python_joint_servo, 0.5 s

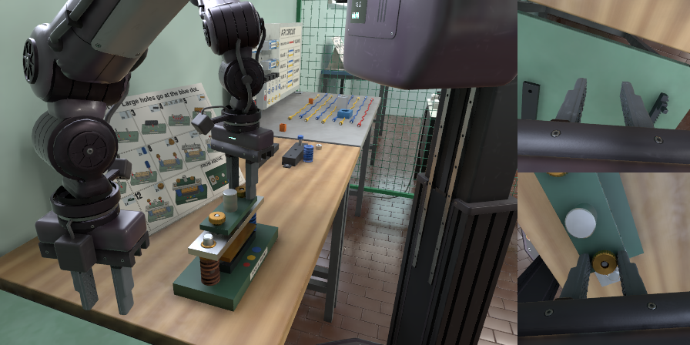R joints 89 21 -110 117 -73 -10 143, 335 -44 132, 0 0 -100, 66 -75 0, 31. L joints 98 25 -130 80 -55 12 -143, 541 182 101, 0 0 -100, -94 35 0, 38. Torso joints 815. Base. Camera 422 571 427, -17 -90 -39, -98 19 0
right.servo_j([1.552, 0.363, -1.912, 2.034, -1.268, -0.177, 2.501])
right.gripper.move(0.031)
left.servo_j([1.708, 0.437, -2.266, 1.404, -0.953, 0.218, -2.504])
left.gripper.move(0.038)
torso.move(0.815)
base.move(0.000, 0.000, 0.000)

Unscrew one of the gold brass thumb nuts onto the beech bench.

right.servo_j([1.599, 0.348, -1.956, 2.040, -1.224, -0.150, 2.113])
right.gripper.move(0.017)
left.servo_j([1.709, 0.439, -2.266, 1.406, -0.954, 0.218, -2.504])
